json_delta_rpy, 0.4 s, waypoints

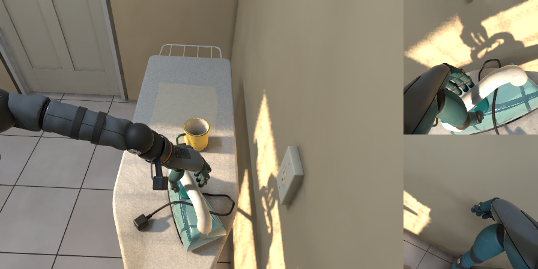R 382 21 1421, 0 0 -100, 100 0 0, 96, tips 15 -12 123, 21 106 124, 4 106 125, -13 107 122, -28 104 102. L 381 502 1008, 0 0 -100, -93 -37 0, 47, tips 15 -16 124, 21 -78 126, 4 -78 125, -12 -77 122, -28 -80 109. Camera 404 78 1653, 0 68 -73, 100 3 4

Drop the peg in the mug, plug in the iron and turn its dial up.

{"right": {"position": {"x": -0.1, "y": 0.1, "z": 0.2}}, "left": {"position": {"x": -0.5, "y": -0.3, "z": 25.1}, "rotation": {"roll": -0.1, "pitch": 0.1, "yaw": 0.5}, "grip": 0.48, "thumb": {"thumb_x": -0.1, "thumb_y": -0.9, "thumb_z": 0.0}, "index": {"index_x": 0.0, "index_y": -0.4, "index_z": -0.1}, "middle": {"middle_x": 0.0, "middle_y": -0.1, "middle_z": 0.0}, "ring": {"ring_x": 0.0, "ring_y": -0.1, "ring_z": 0.1}, "little": {"little_x": 0.1, "little_y": 0.4, "little_z": -0.1}}}
